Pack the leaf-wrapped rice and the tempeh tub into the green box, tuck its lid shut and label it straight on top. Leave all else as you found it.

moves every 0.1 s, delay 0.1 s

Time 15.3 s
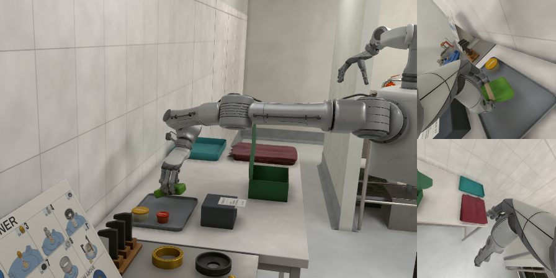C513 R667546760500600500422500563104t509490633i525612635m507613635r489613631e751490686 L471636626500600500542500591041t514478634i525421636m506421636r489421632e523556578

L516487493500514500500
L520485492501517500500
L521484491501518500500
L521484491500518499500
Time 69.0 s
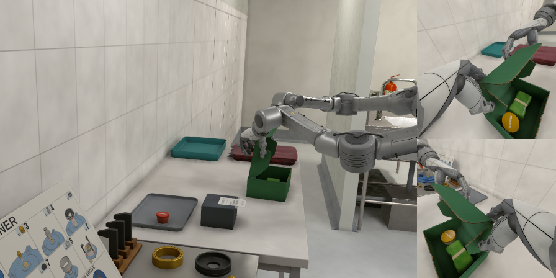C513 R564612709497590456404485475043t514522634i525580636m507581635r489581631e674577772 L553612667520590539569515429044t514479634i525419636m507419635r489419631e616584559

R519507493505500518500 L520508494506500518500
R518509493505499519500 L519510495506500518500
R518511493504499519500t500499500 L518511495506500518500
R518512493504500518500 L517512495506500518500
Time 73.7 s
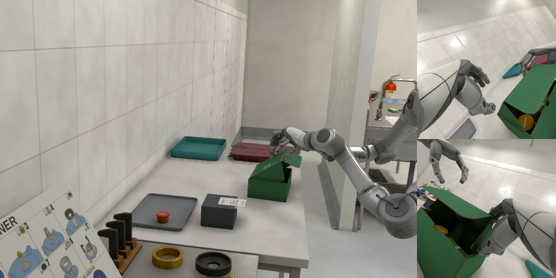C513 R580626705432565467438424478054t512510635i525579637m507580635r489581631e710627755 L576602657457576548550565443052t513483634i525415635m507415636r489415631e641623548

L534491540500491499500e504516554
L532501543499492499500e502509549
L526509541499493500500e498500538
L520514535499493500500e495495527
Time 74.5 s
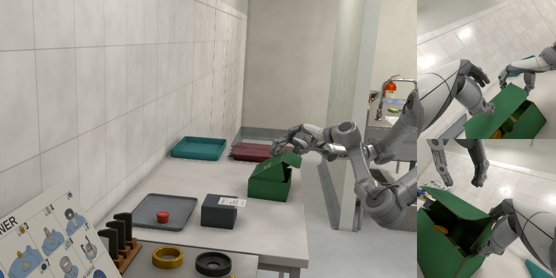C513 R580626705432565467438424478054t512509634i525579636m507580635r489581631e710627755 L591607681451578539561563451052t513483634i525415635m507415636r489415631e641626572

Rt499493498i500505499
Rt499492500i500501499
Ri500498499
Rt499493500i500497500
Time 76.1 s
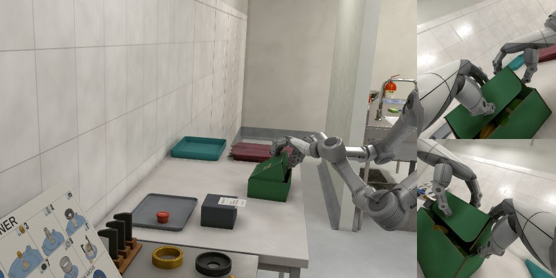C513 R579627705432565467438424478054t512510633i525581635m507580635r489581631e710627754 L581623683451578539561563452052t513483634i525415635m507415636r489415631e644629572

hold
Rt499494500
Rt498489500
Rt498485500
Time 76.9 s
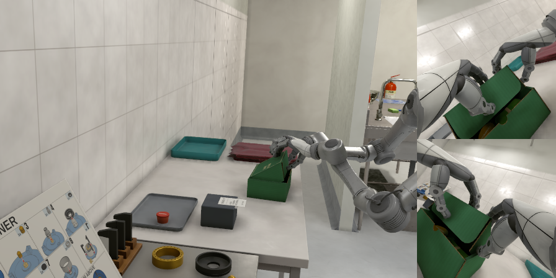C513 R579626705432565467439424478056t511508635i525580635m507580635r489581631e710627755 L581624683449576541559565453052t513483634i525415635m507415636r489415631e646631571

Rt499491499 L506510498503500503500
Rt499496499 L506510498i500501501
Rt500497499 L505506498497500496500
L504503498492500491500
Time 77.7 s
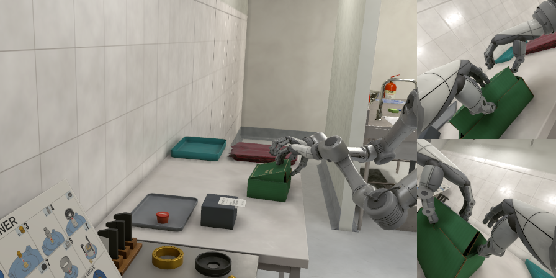C513 R579627705432565467438424478054t512510633i525580635m507580635r489581631e710627754 L586630682463588530569548445051t513482634i525414636m507415636r489415631e643627571

R505484513 L505508499490500488500
R508478522 L504508499492500490500
R510479528 L503508499495500494500
R509483530 L502507499497500497500i500499500m500501500
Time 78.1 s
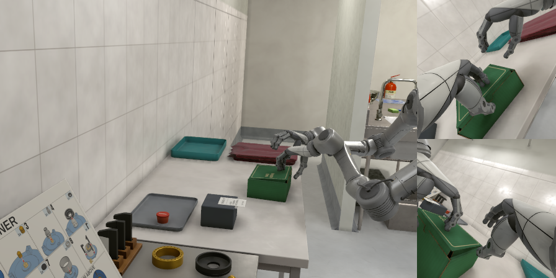C513 R582619714432565467438424478058t511506633i525580635m507580635r489581631e714618763 L588635681478596517575528440051t513483634i525417635m507414636r489415631e637621575

R507488523 L501507498
R505492514 L501505498
R503495506 L501503498
hold
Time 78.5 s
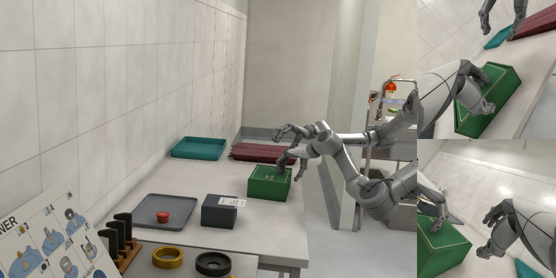C513 R584616722432565467438424478058t511506633i525580635m507580635r489581631e717611768 L588637681479596516575526440052t513483634i525416635m507414635r489415631e637622575

L500499499m500502499
L500495499
L501488499m499503500
L502482499m500500501
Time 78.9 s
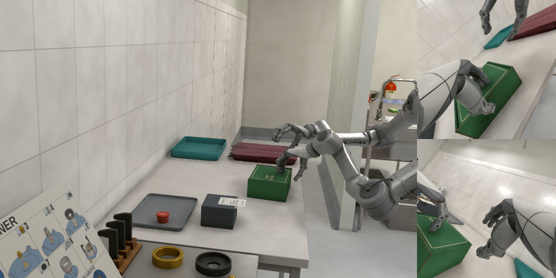C513 R584616722432565467438424478058t511506633i525580635m507580635r489581631e717611768 L588635681480597516575526440051t513483634i525416635m507416635r489415631e636621575

L501484499
L500489499
L501493500
hold
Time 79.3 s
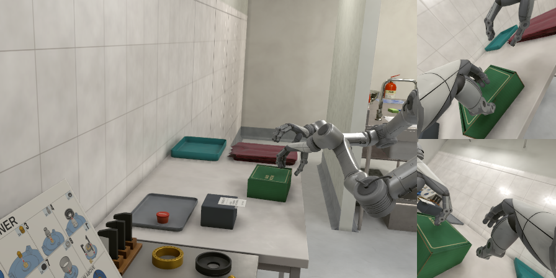C513 R584616722432565467438424478058t511506633i525580635m507580635r489581631e717611768 L588630681479597516575526440051t513483634i525416635m507416636r489415631e635619576

L501499499
hold
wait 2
R499500498501499499500t501506500i500498500m500497500r500497500 L499498493500499500500t500499500m500501500r500501500
R497501497503496497500t501508500i500496500m500495500r500495500 L497498485501498501500e500500488
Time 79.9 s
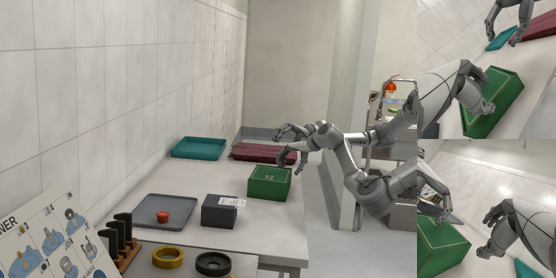C513 R584616722432566467438425477057t511507633i525580635m507579635r489580631e716611769 L587630680479597516576526440051t513483634i525416635m507416636r489415631e635619576

R495501496505493494500r500495500 L494497472502496503500e502503477
R492502494507491492500t501507500i500496500m500495500r500495500 L490496461502494505500
R491503493509489490500t501507500i500496500m500496500r500495500 L487496453503493506500
R490503494510488489500m500495500r500495500 L485496450503492506500
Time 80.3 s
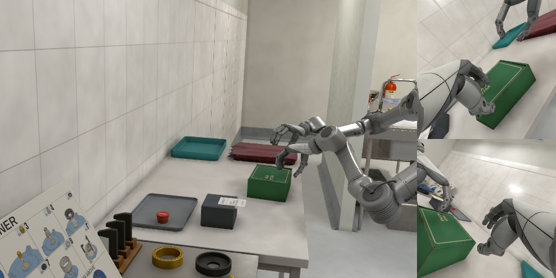C513 R581618719442574465435433465044t513515633i525576635m507574635r489574631e709597775 L584629668473595517578532446050t513482634i525416635m507417636r489416631e636621567

R491502496509490490500t501506500i500497500m500495500r500495500 L485498453502493506500
R493501497508491491500t501505500i500497500m500495500r500495500 L485500459502494506500e509503470
R494502497507491492500t501504500i500497500m500495500r500495500 L485501463502494505500
R493501498507492492500t501504500i500497500m500495500r500495500e462447492 L484501464502494505500
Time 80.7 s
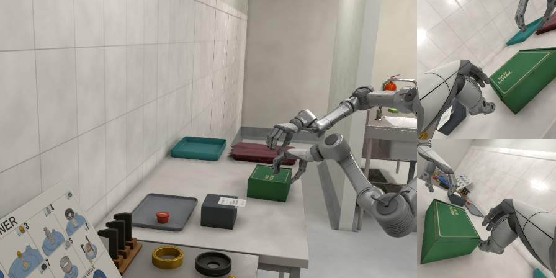C513 R577620718458585468433448447032t514522633i525572635m507568635r489568631e693568781 L576628649463591517580540455050t513482634i525416635m507417636r489416631e641624552

R494502497507492492500t501504500i500497500m500495500r500495500e464456488 L483502465502494505500i500501500
R494503495507491491500t501504501i500497500m500495500r500495500e461461484 L481503463502494505500
R492504494509489490500t501504501i500496500m500495500r500495500 L477505457503493506500
R490505493510488489500t501504500m500495500r500495500 L475506453503492507500
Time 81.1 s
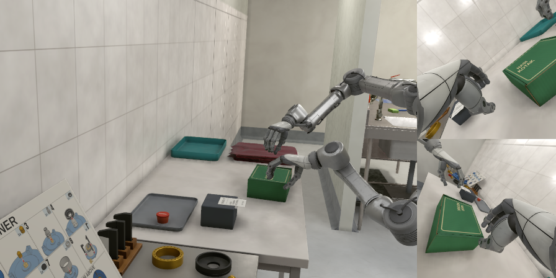C513 R574622717475593474436464432021t515527634i525567635m507561635r489561632e674544774 L566629631454587517580549465049t513482634i525417635m507417636r489416631e648625539

R489505493510488489500t501506500i500496500m500495500r500495500 L474508453503492507500e516506480
R490504494510488489500t501506500i500496500m500496500r500496500 L473507454503492507500e513504483
R491504494510489490500t501505500i500496500e461486470 L472507454503491507500e514505487
R493503495508491492500t501505500i500496500e470494476 L473507457503492506500
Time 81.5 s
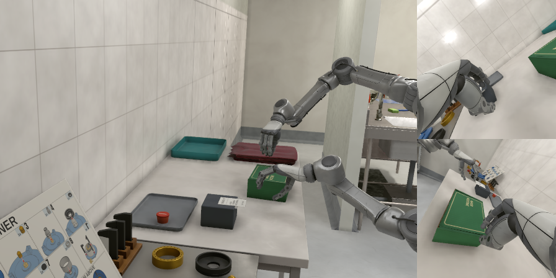C513 R570625715493599485445484418009t516534634i525562635m507556635r489556632e657534762 L554633611444582514578558477049t513482634i525417635m507417636r489416631e655628531

R496502496505494494500t501505500i500496500e478501483 L473509463503493506500
R498500498503497497500t501505500i500496500 L477509473502494505500
Rt501505500i500496500 L483507486501496504500
R501499499t501504500i500496500 L490504495501497503500
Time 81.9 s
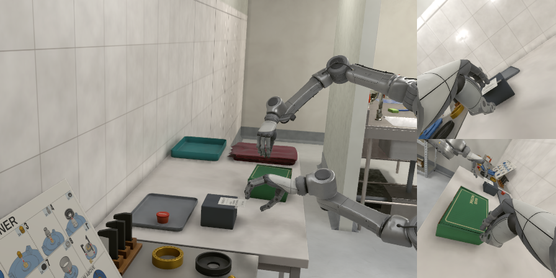C513 R568625714500599490449491414001t517539634i525558635m507555635r489556632e652533758 L543636599438577512576563485049t513482634i525417635m507417636r489416631e658630531

Rt501504500 L497502499
Rt501504500
Rt501504500
Rt500502500i499498500m500499500
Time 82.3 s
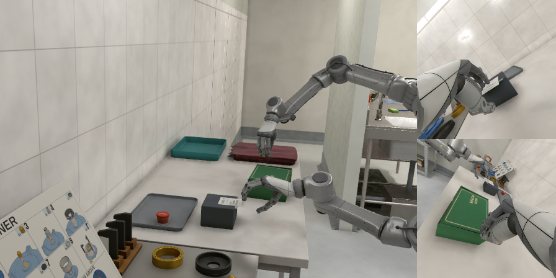C513 R568626714500599490449491414000t517544634i525556635m507555635r489556632e652533758 L542637599436576511575565487049t513482634i525417635m507417636r489416631e659631533

Rt501510496i498493497m499496498
Rt502520492i497487495m499493497
Rt502522490i497487494
R502499500t501513496i498492497m500497499
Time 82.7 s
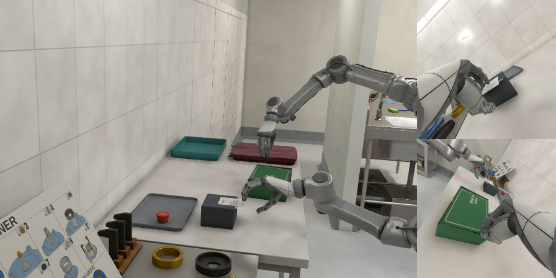C513 R568626714500599490449491414000t518547633i526555635m506553634r489556632e652533758 L542637599436576511575565487049t513482634i525417635m507417636r489416631e659631533

Rt500502499i499497499m500501500
Rt500499499i499498499
Rt500500499i499498499
L500499499t500499500i500501500m500502500r500502500
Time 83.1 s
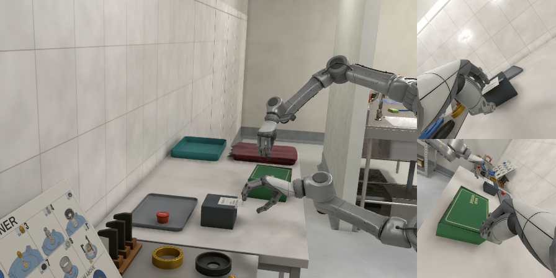C513 R569626715500599490449491414000t518544633i525555635m506554634r489556632e652533758 L542637599436576511575565487049t513482634i525417635m507417636r489416631e659631533

L496499500t501495500i500504500m500505500r500505500
L492499501i500504500m500506500r500505500
L486500503t501496500i500504500m500506500r500505500
L481501503t501496500i500504500m500506499r500505500
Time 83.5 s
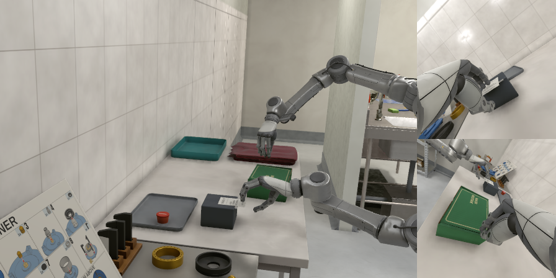C513 R569626715500599490449491414000t518544633i525555635m506553634r489556632e652533758 L538637600437576511575564487040t514477634i525421635m507423636r489421631e656630535

L483500503500499500500i500504500m500506499r500505500
L489499501t501497500i500504500m500505500r500505500
L495497500t501497500i500504500m500504500r500505500
L500496499t501496500i500504500m500504500r500505500
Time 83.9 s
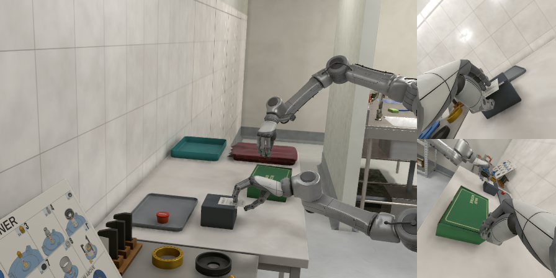C513 R569626715500599490449491414000t518544633i525555635m506553634r489556632e652533758 L533638601437577511576564487031t515474634i525425635m507429635r489427631e653629538

L502496499i500504500m500505500r500505500
L502496499t501496500i500504500m500504500r500505500
L501496499t501496500i500504500m500504500r500505500
L501496499i500504500m500505500r500505500
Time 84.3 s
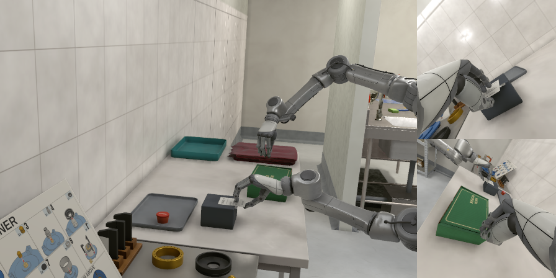C513 R569626715500599490449491414000t518544633i525555635m506553634r489556632e652533758 L533636601437577511575564487020t515469634i525431635m507435635r489434631e652629538

L501496499t501496500i500504500r500505500
L501496499t501496500i500504500m500505500r500505500
L500496500i500504500m500505500r500505500
L500496500t501496500i500504500m500505500r500505500
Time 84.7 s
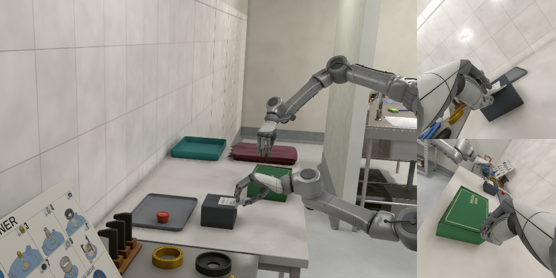C513 R569626715500599490449491414000t518544633i525555635m506553634r489556632e652533758 L533635601437577511575564487010t516465634i525436635m507441635r489440632e652628538

L500496499i500504500m500505500r500505500
Rt500503499 Lt501496500i500504500
L501498499t501496500i500505500
Li500505500
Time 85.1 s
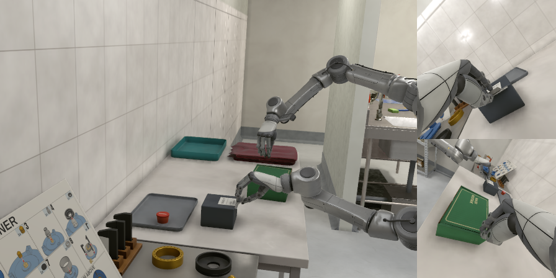C513 R569626715500599490449491414000t518544633i525555635m506553634r489556632e652533758 L532634601437577511575564487003t517461634i525440635m507445635r489445632e651628538

Rt500503500i499497499 Lt501496500i500505500
Lt500497499i499501499m500502499r500502500
Rt500503500 L501498499t501490497i499504498m499504498r500504500
L499493499t501483493i498507496m499507497
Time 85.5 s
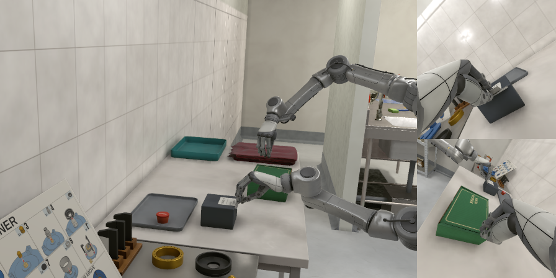C513 R569626715500599490449491414000t518544634i525555636m506554634r489556632e652533758 L532634601437577511575564487000t517459634i524445635m507445636r489446632e651628538

Ri500497499 L497487500t501482493i498508496m499507496r500504498e489490498
L494479501t501483493m500508496r500504498
L493473501t501484494
L495466500t501484494i499508497r500501500
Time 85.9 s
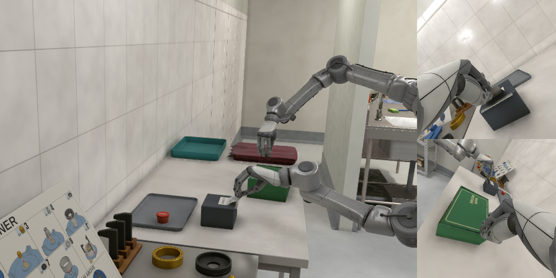C513 R569626715500599490449491414000t518545634i526555636m506554634r489556632e652533758 L530626602437577511575564488000t517457633i524445634m507446635r489451630e646623536

L499463499t500484494
L502470499t500484494
L503480499t500484494
L503490498t500484494
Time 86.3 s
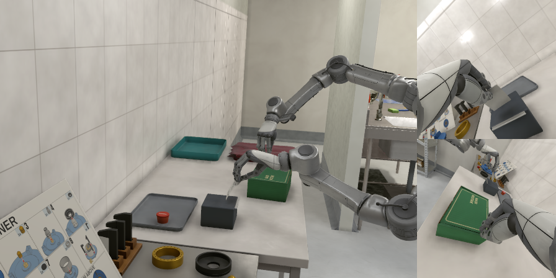C513 R569626715500599489449491414000t518545634i526555636m506554634r489556632e652533758 L529615602437577511576564487000t517457633i524445635m507446635r489451630e643618535

Lt500484494
L501499499t500484494
Lt500484494
L501499500t500484494
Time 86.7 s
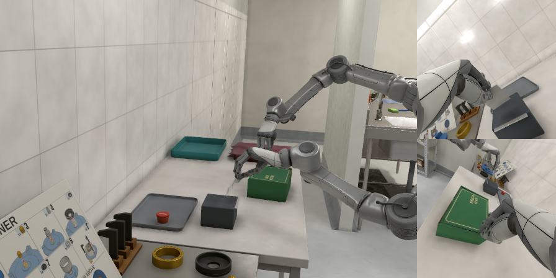C513 R569626715500599490449491414000t518545634i526555636m506554634r489556632e652533758 L530613602437577511576564487000t517457633i524445635m507446635r489451630e642617534

L504498504t500484494
Rt500503499i499497499 L508498512500501500500t500484494m499508496e497500505
Rt500503499 L514498525500501501500t500484494e497503512
Rt500503499 L519497536500502502500t499484494
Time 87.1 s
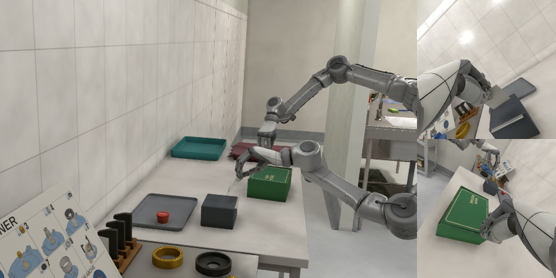C513 R569626715500599490449491414000t518545634i525555636m506554635r489556632e652533758 L533613607436576511575565487000t517457633i524445635m507446635r489451630e641618537

L523496544t499484494i499508497
Rt500502499 L524496547500502501500t499484494
L525496549501502502500t499484494i498507497e497508532
L525496549501502502500t499484494i498507497
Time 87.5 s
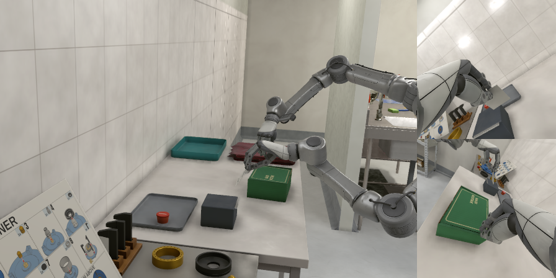C513 R569626715500599489449491414000t518545634i525555636m506554635r489556632e652533758 L541612625435575513573566485000t517457633i525445635m507446635r489451630e641622546

L526497549501503501500t499484494
L526498549500503501500t499484494e499506535
L525498549500502502500t499484494e499504536
L525498549501502502500t499484494e494497531
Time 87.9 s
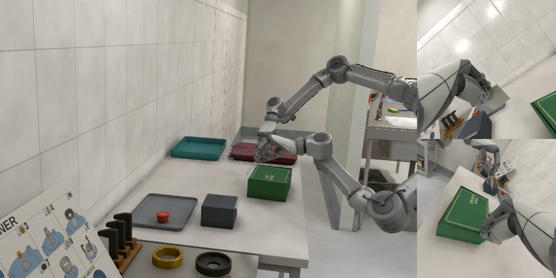C513 R569626715500599490449491414000t518545634i525555636m506554635r489556632e652533758 L553611649434573516571568483000t517457633i525445635m507446635r489451630e641625564

L526498549501502502500t499484494e491492528
L525499548500502501500t499484494e495494532
L525500548500503501500t499484494e501498537
Rt500503499 L526501548501503502500t499484494e504499538
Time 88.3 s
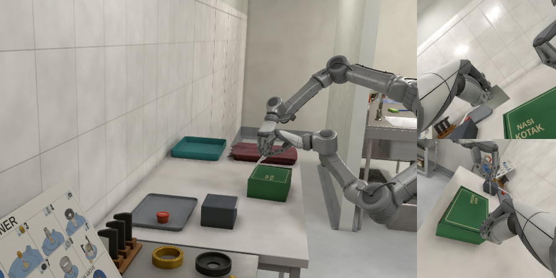C513 R569626715500599490449491414000t518545634i525555636m506554635r489556632e652533758 L562611668432572518569570482000t517457633i525445635m507446635r489451630e639624574

Rt500503499 L526504548t498484494e506499537
Rt500503499 L524509545501502501500t498484494
L519520531500502501500t498484494e507500521
L514529516500502501500t498484494e501499503
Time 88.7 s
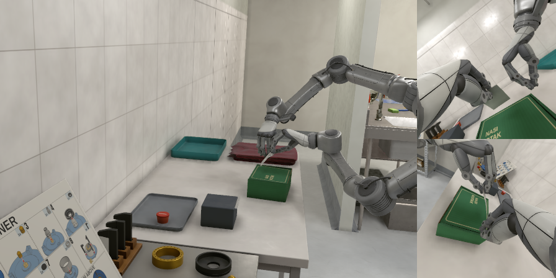C513 R569626715500599489449491414000t518545634i525555636m506554635r489556632e652533758 L573616690431570520567572480000t517457633i525445635m507446635r489451630e642624591

L511530503t498484494e500502495
L511527496t498484494e505507494
Ri499498499 L512522495t498484494i499506498e508509494
Rt500502499 L512517496t498484494e507508496
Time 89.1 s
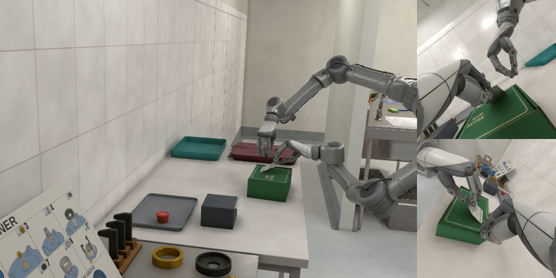C513 R569626714500599490449491414000t518545634i525555636m506554635r489556632e652533758 L577628690431569521566572479000t517457633i525445635m507446635r489451630e644626589

L510512497t498484494e506506497
L508510497t498484494i498507497e505504498
Lt498484494
L502501498t498484494
